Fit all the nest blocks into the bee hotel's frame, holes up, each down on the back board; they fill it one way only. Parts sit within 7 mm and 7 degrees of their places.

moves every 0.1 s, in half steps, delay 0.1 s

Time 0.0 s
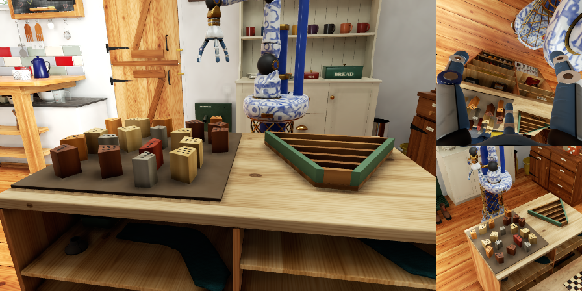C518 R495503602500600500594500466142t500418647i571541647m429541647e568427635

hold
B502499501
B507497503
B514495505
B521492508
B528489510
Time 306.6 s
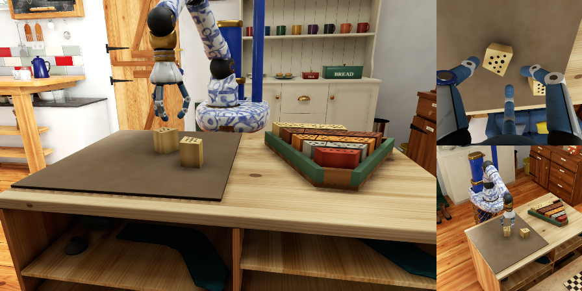C518 R464542452496600503574505433063t500436646i526515646m479513647e479445523

R503524499504492505500
R502518501502498501500
R502510501
R500504500
R499502502
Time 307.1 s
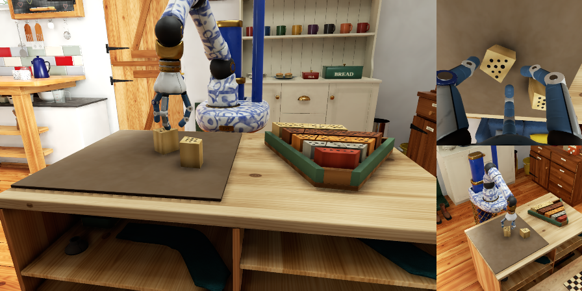C518 R464546452493600505576509436063t500436646i526515646m479513647e479447520

hold
R500500500
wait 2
Rt500494500i492495500m506496500
Ri492495501
Ri491495501
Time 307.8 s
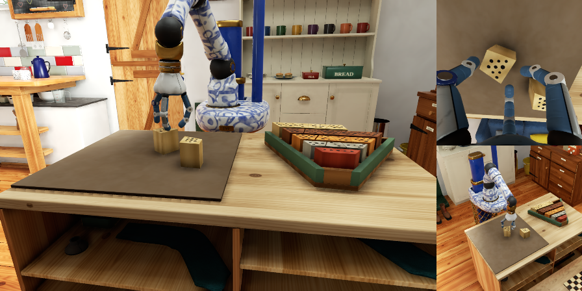C518 R464546452493600505576509436061t500434647i523514647m481511647e479447520

Rt500498500i493496500
hold
hold
hold
hold
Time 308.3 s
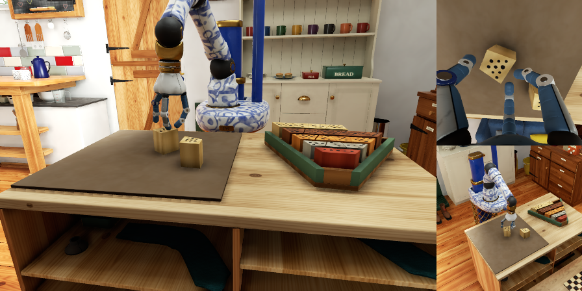C518 R464546452493600505576509436054t500430647i515509647m485509647e479447520

hold
R498506499500498500500
R498512499
R497520501
R497524501
R497524501
R497518501
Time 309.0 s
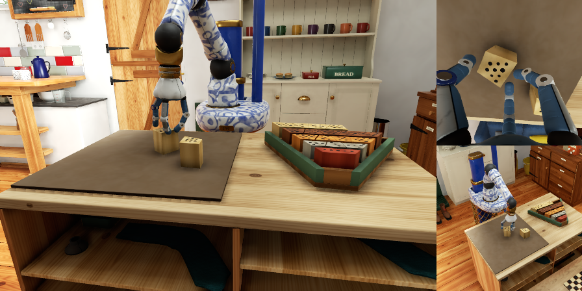C518 R463551452493600505577509437054t500430647i515509647m485509647e478449518

R496510503
R495504504
hold
hold
hold
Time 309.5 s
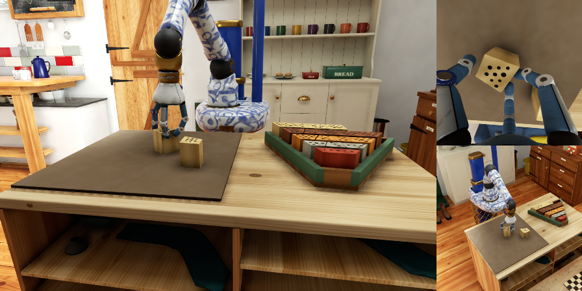C518 R463553452493600505577509437054t500430647i515509647m485509647e478449518

Rt500516500
hold
hold
Rt500508500
Rt500511500i501498500m501498500
Rt500513499i501497499m501497499
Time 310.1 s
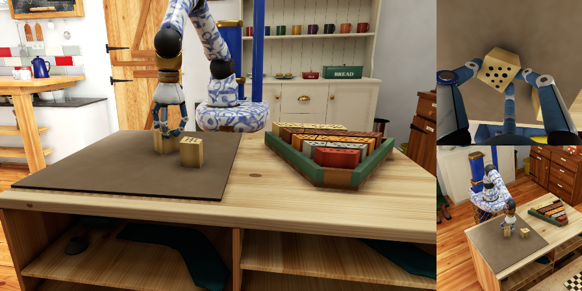C518 R463553452493600505577509437046t500443647i515510647m485510647e478449518

Rt500515499i501495499m502495499
Rt500516499i500493498m502493498
Rt500516499i500491497m501490497
hold
hold
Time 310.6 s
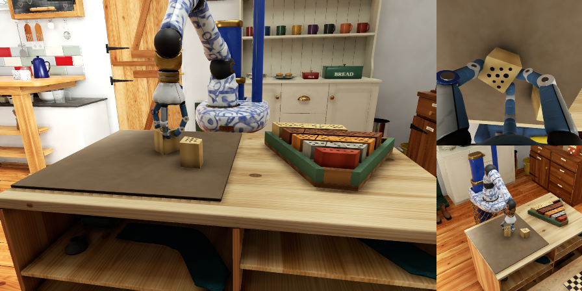C518 R463553452493600505577509437045t500445646i516511646m486511647e478449518

R515478501502492501500
R538454501502484501500
R571422503499472502500
R600404502499458502500
R624418503502448501500
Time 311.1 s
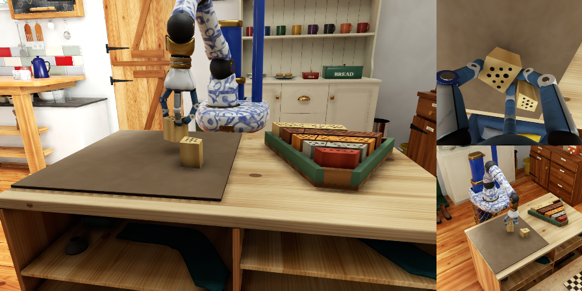C518 R477538453491600503588510454045t500445646i516511646m486511646e485442524

R636448502504442502500
R643476502502440501500
R645492503502440501500
R643500502502440501500
R644502500500442500500
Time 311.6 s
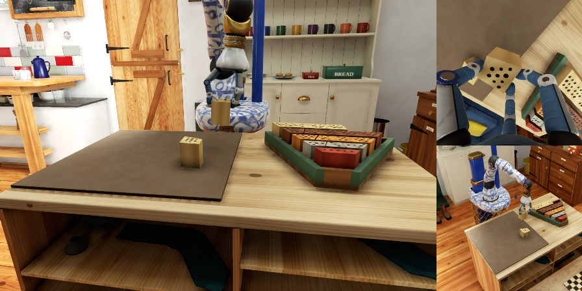C518 R515532453488599499599512508045t500445646i516511646m486511646e497439525

R645500503500442500500
R645500503499440502500
R643500502497440501500e543526464
R645500503498442499500
R646500501498442499500
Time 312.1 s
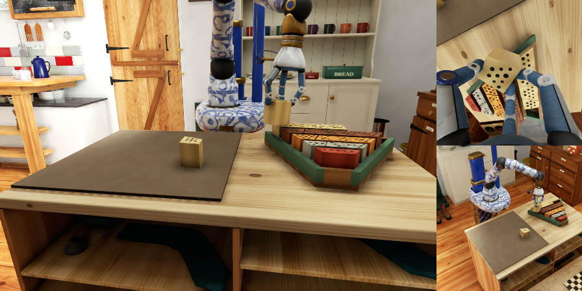C518 R554532453489599493579513559045t500445646i516511646m486511646e510446515

R646500501498440499500
R646500501498440499500
R641500501498442499500
R623500500496450498500
R598502501496460498500
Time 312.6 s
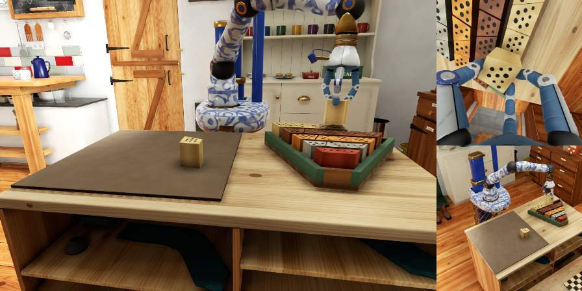C518 R593532453494599488538514592045t500445646i516511646m486511646e530460507

R561502500496476498500
R531506500498488499500
R510522498
R503538499
R498536499498500499500
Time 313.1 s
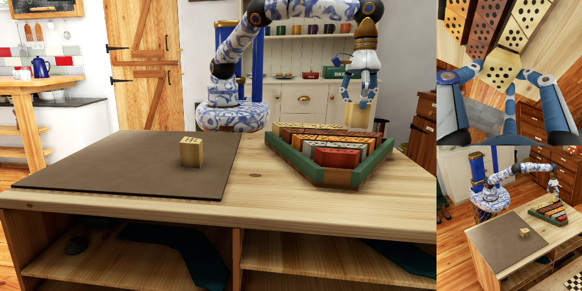C518 R602537453496599486526515595045t500445646i516511646m486511646e537465506

R498526499
R498516499
R500510500
hold
hold
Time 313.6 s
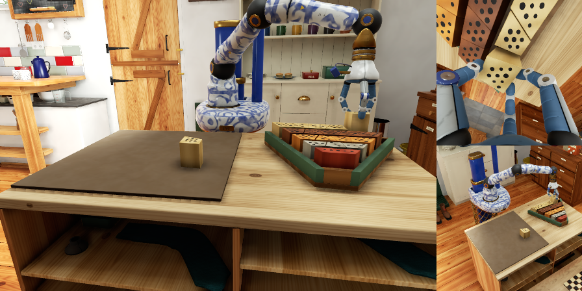C518 R602542453496599485526515595045t500445646i516511646m486511646e537466505

hold
R497500501498500499500
R494502499496500498500
R494504499
R496504500498502499500
R498506499
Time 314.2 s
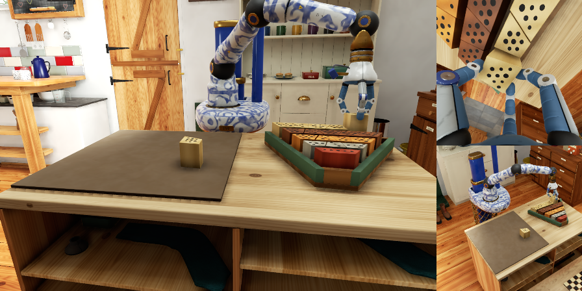C518 R601543453497599484527517595045t500445646i516511646m486511646e535465505

R500508500
R499508502
R500504504
R500502504
R499504502
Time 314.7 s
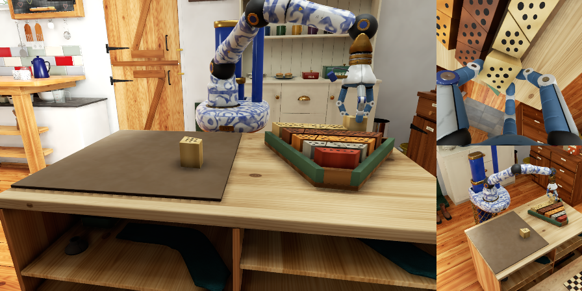C518 R601545453497599484527517595045t500445646i516511646m486511646e535465505

R498506499503500499500
R497508496507500499500
R496508494510498498500
R496510494508498497500
R498508495506500496500
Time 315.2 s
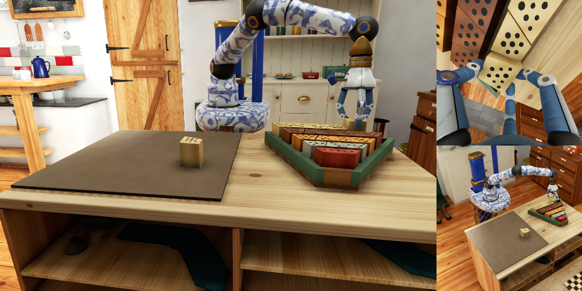C518 R600547452498599489526511596045t500445646i516511646m486511646e535468503

R497508496505500498500
R497508496505500498500
R499510497
R498512499
R497510501
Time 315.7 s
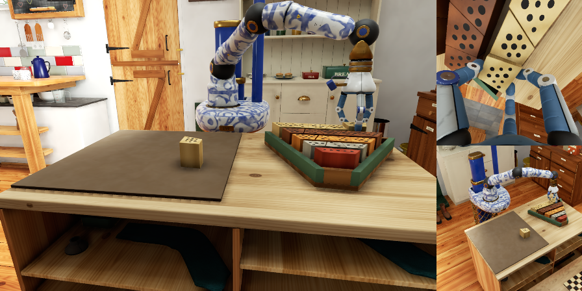C518 R600550452499600493526507596045t500445646i516511646m486511646e535471501

R497510501
R500508500
R500506500
hold
hold
hold
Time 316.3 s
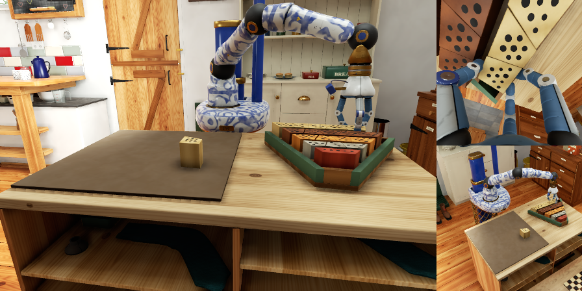C518 R600552452499600493527507596045t500445646i516511646m486511646e535471501

Rt500501501i509505500m491505500
Ri508504499m492504499
Rt500502501i507504498m492504498
Rt500503501i507504498m493504498
Rt500504500i511506500m489507500
Rt500504499i514508502m486508502
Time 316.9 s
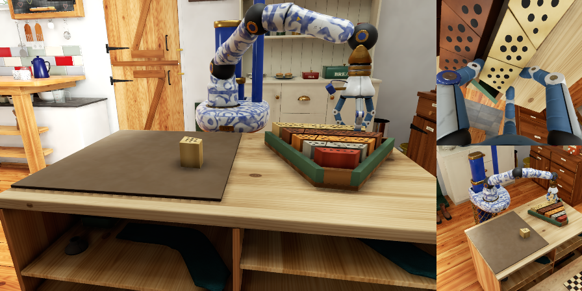C518 R600552452499600493527507596064t500446647i528518644m473518645e535471501

Rt500504498i512507502m488507502
hold
Rt500503498
Rt500502499
Rt500501500
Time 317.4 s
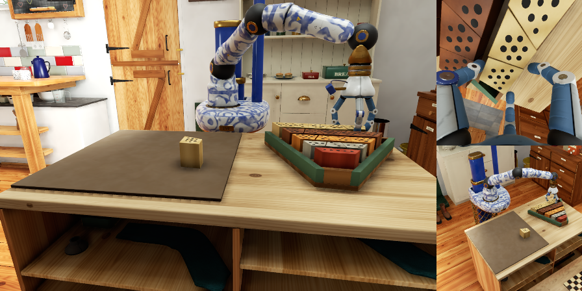C518 R600552452499600493527507596078t500447645i538523646m463524646e535471501

Rt500500502
R500496500t500500503
R500480500t500501504
R498462499500502500500t500501503
R489460499500512500500
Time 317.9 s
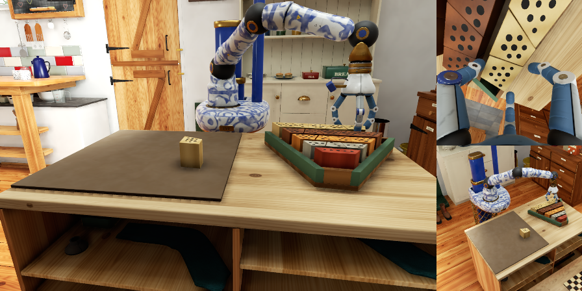C518 R600548452500600493527507596079t500446649i538523646m463524646e534470502

R475468496501526498500t500500499
R452482489503548495500t500500497m499499500
R430494487504570493500i501499500m498499500e448472500
R413498485505588494500
R405498483506598492500
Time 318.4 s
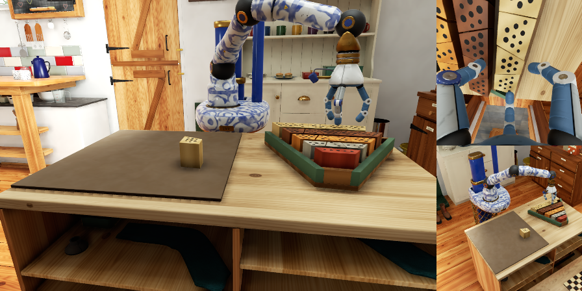C518 R585544449501600494572503569079t500446647i538522646m462523646e524462503

R402498481506600492500
R400498480508602493500i500500501
R402500481508602493500
R403500479509602496500
R402498481509600496500
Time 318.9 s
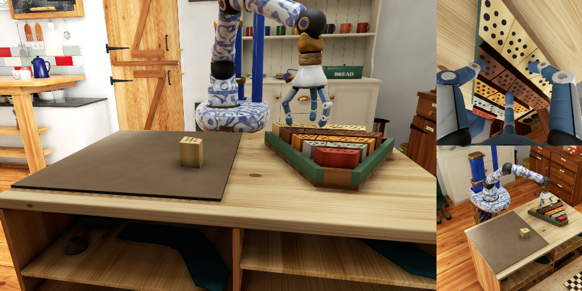C518 R556544443505600498595495471079t500446647i539522647m461523646e511453508

R402498481509600496500
R402498481511602497500
R403500479513602497500
R402500481512600499500
R402500481512600499500
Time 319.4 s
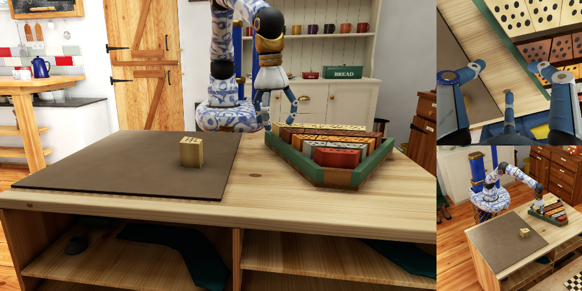C518 R532543439508600502539498408079t500446647i539522647m461523646e504451510

R402500481512600499500
R400500480513600500500
R402500481515600501500
R402500481515602501500
R402500481514602503500
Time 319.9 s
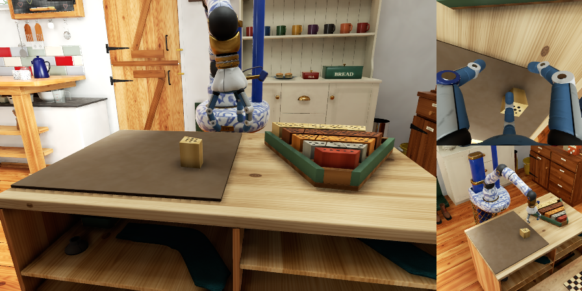C518 R505543434511599506447511416079t500446647i539522647m461523646e498454507

R402500481514600503500
R402500481516598504500
R404500482516596504500
R419500483513584505500
R435500487512566504500
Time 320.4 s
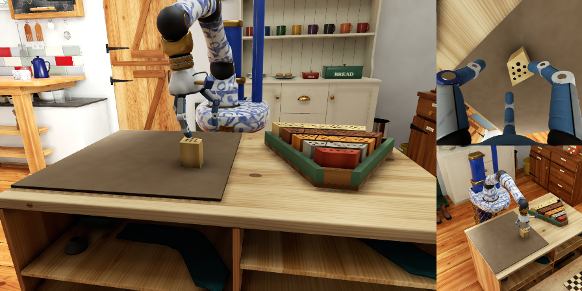C518 R478543429515599508401515498079t500446647i539522647m461523646e490463501

R459504492507542504500
R479508496504522502500
R494508499
R498506499
R500504500
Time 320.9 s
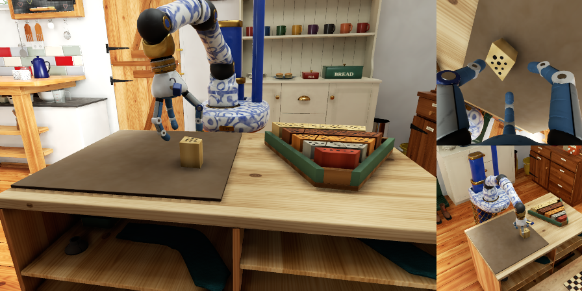C518 R474545428515598509402514513079t500446647i539522647m461523646e488467498

R500502500
hold
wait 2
Rt500488500i489494501m510494501
Ri491495502m508495502
Rt500488500i490495501m508495502
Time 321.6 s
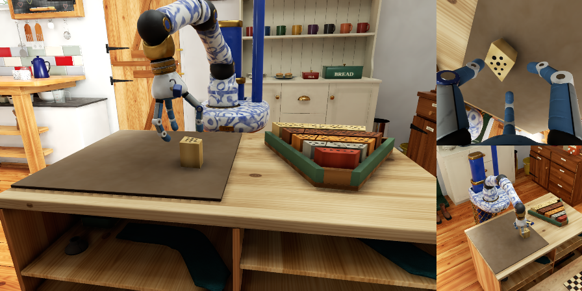C518 R474545428515598509402514513075t500436647i531518648m468519648e488468498

Rt500492500i489494500m510494501
Ri488493499m511494500
Ri488493499m512493499
Ri491494498m511494498
hold
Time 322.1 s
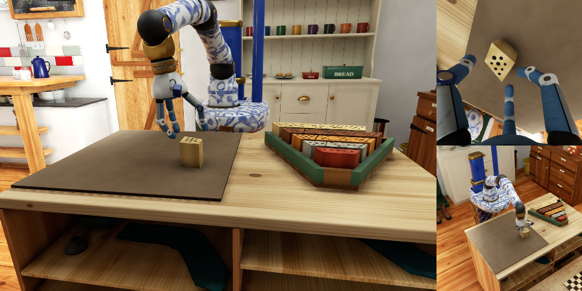C518 R474545428515598509402514513059t500430647i518510647m481511648e488467498

Ri497498499
hold
hold
R502510501
R503520499499500502500
R501530498
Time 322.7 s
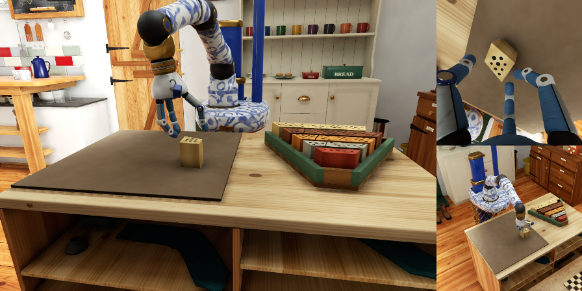C518 R474547428515599509402514513054t500430647i515508646m485509647e488468498

R500534500
R500530500
R504520500e493504496
R506512501
R504506500
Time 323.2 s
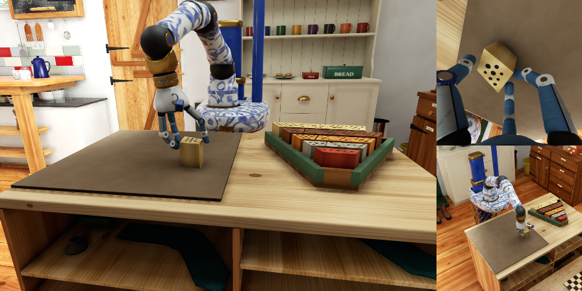C518 R474554428514599509402513513054t500430647i515508646m485509647e488469497

hold
hold
hold
Rt500516500
hold
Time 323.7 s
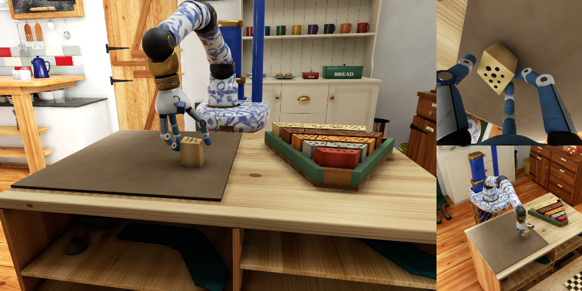C518 R475554427514599508402513513049t500437647i515509646m485509647e488470497

hold
Rt500508499m500499500
Rt500511499m500497500
Rt500514498i501497500m499496499
Rt500516499i501495500m499494499
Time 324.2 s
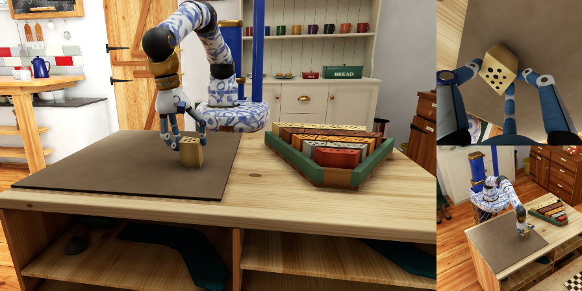C518 R475554427514599508402513512046t500444646i515511647m485511647e488469497

Rt500516499i501493499m500491498
Rt500516500i501490499m500489498
hold
hold
R512478504500490500500
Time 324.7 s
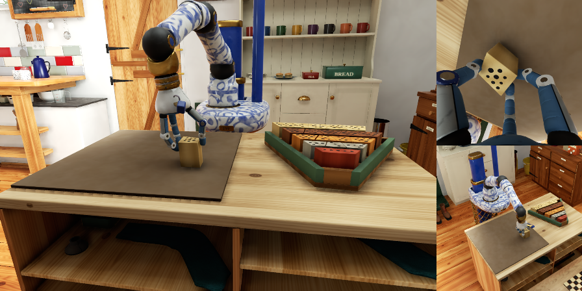C518 R475554427514599508402513513045t500445646i515510647m485510647e488469497

R528454507500474500500
R552422513500450500500
R571404519501430498500
R589418523501412498500
R599448526501402498500
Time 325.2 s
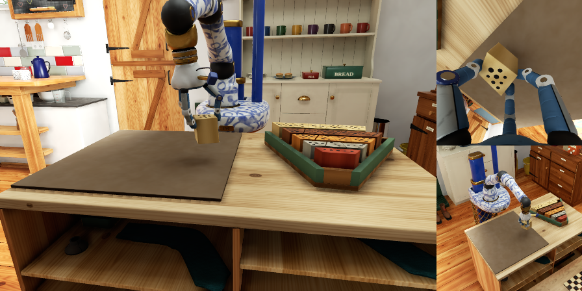C518 R490536432509599514409514462045t500445646i515510648m485511647e495460502

R603476524503398499500
R603492524502398501500
R602498521502398501500
R602498521501398498500
R601498518501398498500
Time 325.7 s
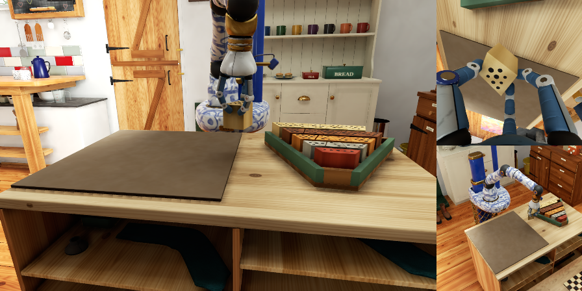C518 R520533438491598515489514402045t500445646i515510648m485511647e508455506

R600500515503398499500
R604500513503400499500
R604500513503400499500
R605498514500400500500
R606498512500400500500
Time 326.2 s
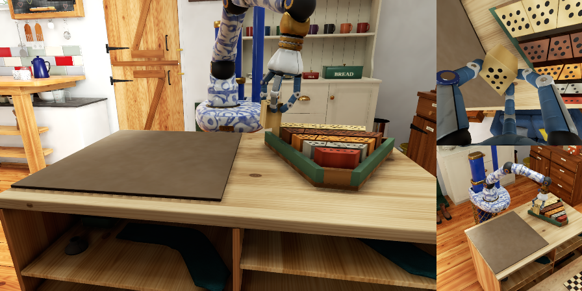C518 R545533441482598505567516428045t500445646i515510648m485511647e519454508

R607498510500398500500
R609500511500398500500
R613500513500398500500
R613500511500400500500
R615500512498400499500
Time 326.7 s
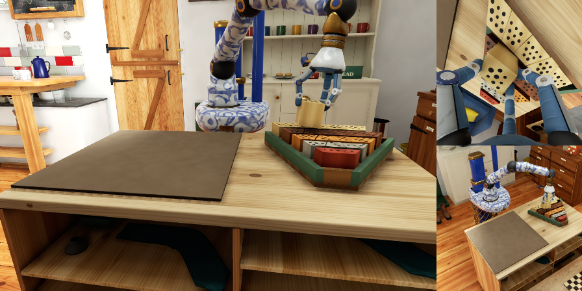C518 R575533443484598489597517514045t500445646i515510648m485511647e530458508

R616498515498398499500
R617498517498398499500
R615500516498402499500
R600500515499414497500
R581500513499432497500
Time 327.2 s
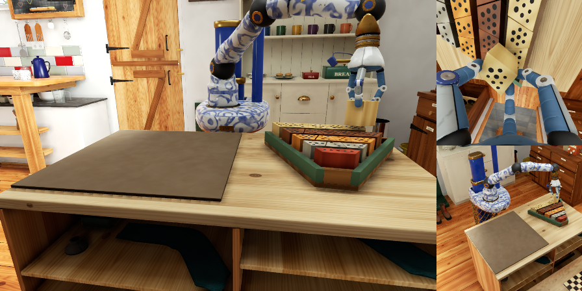C518 R607533447500598481548517586045t500445646i515510648m485511647e541466507

R552500509498456499500
R527506505498476499500
R509522500
R502538501e493510487
R500536500
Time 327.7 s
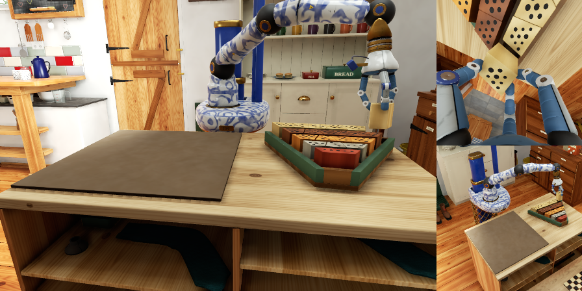C518 R615538448504598481527517595045t500445646i515510648m485511647e545471506

R498526499
R498516499
R500510500
hold
R499500502
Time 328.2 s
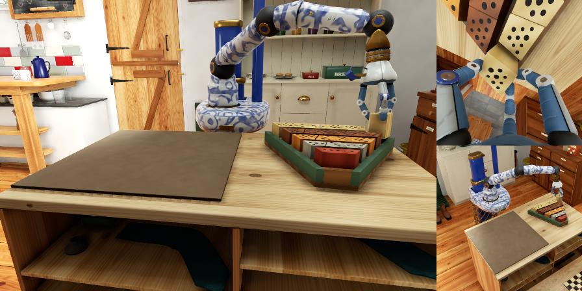C518 R615542448504598481528517594045t500445646i515510648m485511647e544472505

hold
hold
R500500500500498500500
hold
R500498500
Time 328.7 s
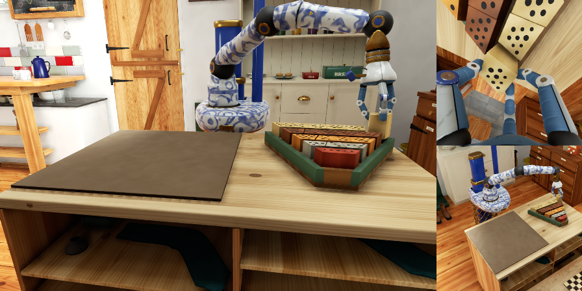C518 R614542448505598481527517595045t500445646i515510648m485511647e544472505

hold
R496500503499500502500
R493502505498500504500
R494504504
R499504502
R500506500
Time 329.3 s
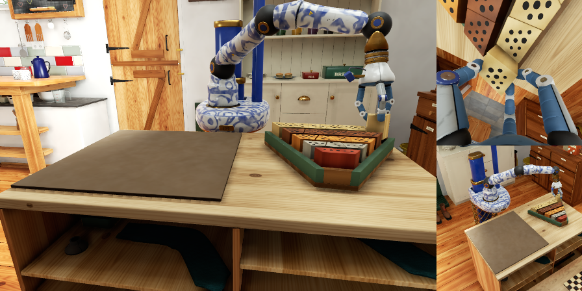C518 R613543449503598480527518595045t500445646i515510648m485511647e544472505

R499508502
R500506504
R504504506
R503504504
R500506500
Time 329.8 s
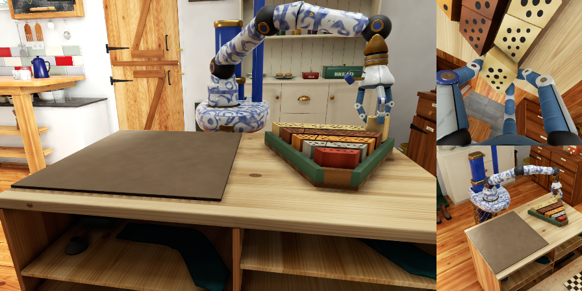C518 R614545450503598480527518595045t500445646i515510648m485511647e544472505

R497506496505500498500
R496506494508500497500
R496508494508498497500
R498508495508500497500
R498510495506500496500
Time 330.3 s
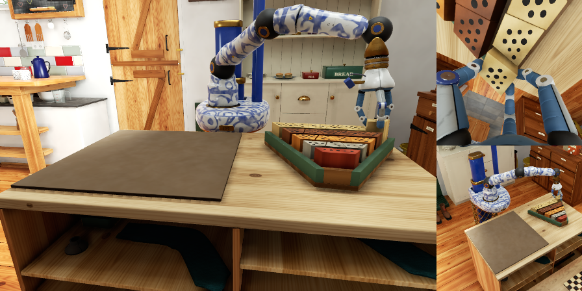C518 R614548449505599486527512596045t500445646i515510648m485511647e544476503

R498510495505500498500
R497508496
R498510499502500501500t500501500i500498499m501497499
R498510499i500496498m501496499
R500508500t500503500i500494497m502494498
